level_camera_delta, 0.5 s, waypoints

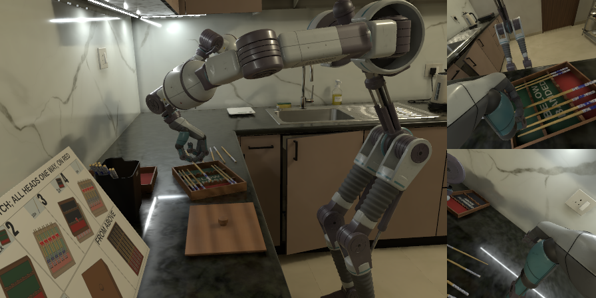R -164 218 1690, 0 100 0, -98 0 -18, 119, tips 21 -14 152, 30 130 154, 6 130 154. L -132 421 1295, -7 96 -27, -90 -18 -39, 0, tips 25 -51 132, 28 -68 135, 9 -55 80. Base. Camera 1284, -1 28 96, 100 4 0

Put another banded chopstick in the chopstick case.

R500500500i500500500m500500500 L498530499500499511500t500498499i501502499m500501501 B500500500
